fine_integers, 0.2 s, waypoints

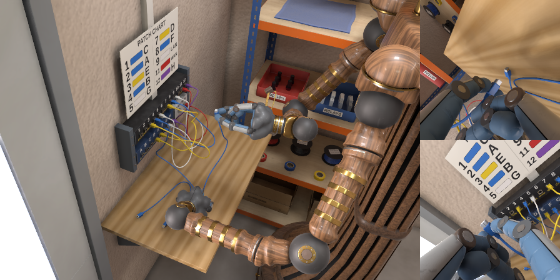R 539 222 454, 100 9 -3, -3 0 -100, 0, tips 0 21 146, 14 1 181, 0 -24 105, -14 1 181. L 566 302 95, 0 -82 -58, 0 58 -82, 0, tips 0 -21 146, 13 2 182, 0 25 104, -13 2 181. Base. Camera 266 1226 1254, 22 -72 -66, -94 -34 5
53912,22197,45366,-12762,11651,-11290,0,0,2116,14641,1438,73,18122,6,-2406,10475,-1362,115,18104,56617,30182,9465,-25,-27875,14458,0,0,-2105,14567,1312,219,18164,0,2463,10449,-1294,245,18119,0,0,0

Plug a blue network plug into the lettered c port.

53681,21959,44960,-12749,11691,-11326,0,0,2568,14084,272,34,17507,6,-2565,11144,-26,109,17413,56633,30170,9468,-29,-27874,14459,0,0,-2623,13978,-151,81,17391,0,2526,11060,-65,321,17456,17,-3,-2
